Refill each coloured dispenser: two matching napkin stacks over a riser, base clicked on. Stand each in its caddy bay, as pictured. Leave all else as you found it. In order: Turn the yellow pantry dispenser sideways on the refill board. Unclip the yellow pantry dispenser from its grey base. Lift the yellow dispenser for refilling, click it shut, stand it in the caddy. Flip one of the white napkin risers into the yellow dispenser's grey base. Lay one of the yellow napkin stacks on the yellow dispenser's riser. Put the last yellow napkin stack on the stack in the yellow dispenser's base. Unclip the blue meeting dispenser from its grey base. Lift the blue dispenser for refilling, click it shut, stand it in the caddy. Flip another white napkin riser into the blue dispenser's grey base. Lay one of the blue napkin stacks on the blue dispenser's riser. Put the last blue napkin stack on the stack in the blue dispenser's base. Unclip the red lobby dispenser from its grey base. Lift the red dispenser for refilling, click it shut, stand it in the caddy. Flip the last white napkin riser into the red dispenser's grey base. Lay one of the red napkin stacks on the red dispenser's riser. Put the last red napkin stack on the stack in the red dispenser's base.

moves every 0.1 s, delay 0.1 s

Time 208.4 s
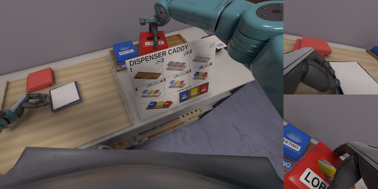C559 R513594390500600501491499600096t515478617i521616619m504616621e558536307 L377633321575553540547500412006t515469625i516438626m506456574e364548249

Rt499504502m500494501 L488487494498500505500
L490480495495500509500
L495478498493500512500
Re500500500 L501480500492500514500e498480471
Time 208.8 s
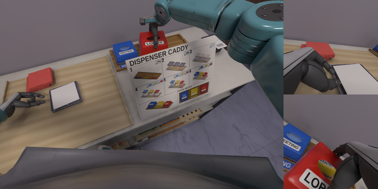C559 R513594390500600501491499600096t515477617i521615619m504615621e558537307 L372626319568564536547500412006t515469625i516438626m506456574e362540241

L505483502492501516500
L507486503492502516500
Rt500507502 L509489503492503516500
L511491504493504516500
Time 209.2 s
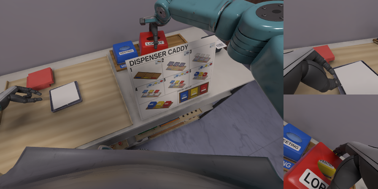C559 R513594390500600501491499600096t515477617i521615619m504615621e558537307 L375621320552582526545500411006t515469625i516438626m506456574e362534233

L512491505493504516500
L513492506493504516500
L513493505493504516500
L513494505493504515500
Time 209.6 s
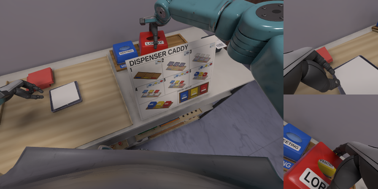C559 R513594390500600501491499600096t516478617i521615619m504615621e558537307 L379618322531594515540502408006t515469625i516438626m506456574e362530235

L513494505492504515500
L513494505493504515500
Rt498505502 L508496503496503510500
L503498501
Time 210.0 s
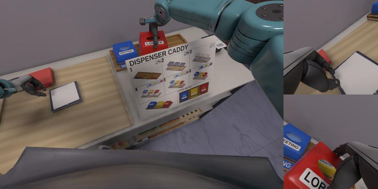C559 R513594390500600501491499600096t516478617i521615619m504615621e558537307 L383616323513599505534500406006t515469625i516438626m506456574e362532239

hold
hold
hold
L483499517498498501500t500505500i500495500
L467498535497496503500t500510500i500490500
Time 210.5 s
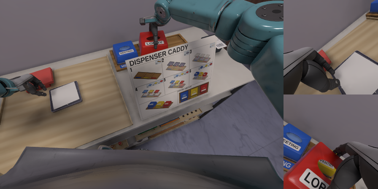C559 R513594390500600501491499600096t515478617i521615619m504615621e558537307 L382616324512599505534500406007t515469625i516438626m506456574e362533240

L461497544497495504500t500515500i500485500
L461497544497495505500t500517500i499483500
L461496543497495505500t500518500i500482500
L462498541497496504500t500518500i500483500
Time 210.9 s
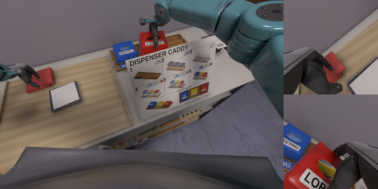C559 R513594390500600501491499600096t515478617i521615619m504615621e558537307 L366614342507600500541498409033t515486625i515420626m506456574e364544252

L467510535497496504500t500518499i500483499
L475521527498497504500t500517498i500484498
L486517516t500512498i500489498
hold
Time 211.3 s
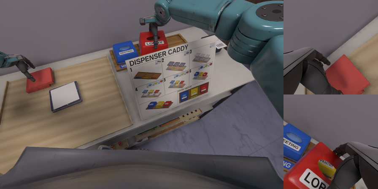C559 R513594390500600501491499600096t515478617i521615619m504615621e558537307 L353619355503600496545495411067t515509624i515397624m506456574e369553265

hold
hold
hold
Lt500501500i500498500m500500501
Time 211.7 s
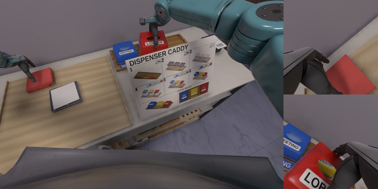C559 R513594390500600501491499600096t515478617i521615619m504615621e558537307 L353620356502600497545496411072t515512623i515394624m506456574e369553265

Lt500506498i502492497m499496512
Lt500515492i504484491m498475534
Lt502520487i505481488m497436537
Lt501517487i504484487m499422519
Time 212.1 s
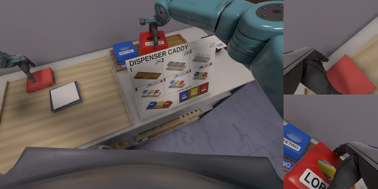C559 R513594390500600501491499600096t515478617i521615619m504615621e558537307 L353620356502600497545496411095t515523618i518384619m505443601e369553265

Lt500510491m500444500
Li501494493m501475494
Lt496501498i501498496m500490495
Lt498500499
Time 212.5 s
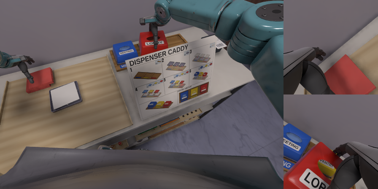C559 R513594390500600501491499600096t515478617i521615619m504615621e558537307 L353620356502600497545496411096t516536607i521371608m504375611e369553265

L500508500t501496504i500507505m500503504
Rt500506502i499495502 L500521500i500504504m500504504
L501529500t501496504i500503503m500505504
L500527500t500496503i500504503m500504503
